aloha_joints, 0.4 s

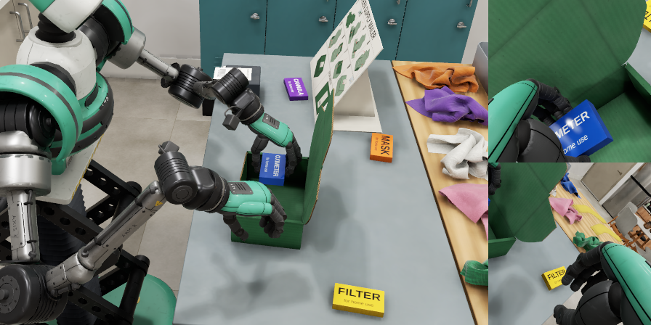R joints 20 49 17 122 71 -85 -8, 473 -306 1024, 18 10 -98, 85 49 20, 26, tips 15 27 124, 21 67 125, 5 68 125, -12 68 122, -27 70 109. L joints 54 16 -51 110 19 -101 52, 502 -4 927, 0 -1 -100, -100 7 0, 50, tips 15 -12 124, 21 -77 125, 4 -77 126, -13 -77 121, -28 -75 109. Torso joints 234. Base. Camera 498 -1047 1719, -5 80 -60, 100 8 2
[0.943, 0.283, -0.887, 1.926, 0.339, -1.756, 0.913, 0.52, 0.015, -0.012, 0.124, 0.021, -0.077, 0.125, 0.004, -0.077, 0.126, -0.013, -0.077, 0.121, -0.028, -0.075, 0.109, 0.349, 0.859, 0.289, 2.129, 1.247, -1.489, -0.138, 0.27, 0.015, 0.027, 0.124, 0.021, 0.067, 0.125, 0.005, 0.068, 0.125, -0.012, 0.068, 0.122, -0.027, 0.070, 0.109, 0.234, 0.000, 0.000, 0.000]

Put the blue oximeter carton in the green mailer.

[0.848, 0.315, -0.971, 1.853, 0.266, -1.590, 0.954, 0.37, 0.015, -0.028, 0.122, 0.020, -0.069, 0.124, 0.004, -0.071, 0.124, -0.013, -0.076, 0.121, -0.028, -0.075, 0.109, 0.349, 0.859, 0.290, 2.129, 1.247, -1.490, -0.138, 0.26, 0.014, 0.027, 0.124, 0.021, 0.067, 0.126, 0.004, 0.068, 0.125, -0.013, 0.068, 0.122, -0.027, 0.070, 0.109, 0.234, 0.000, 0.000, 0.000]
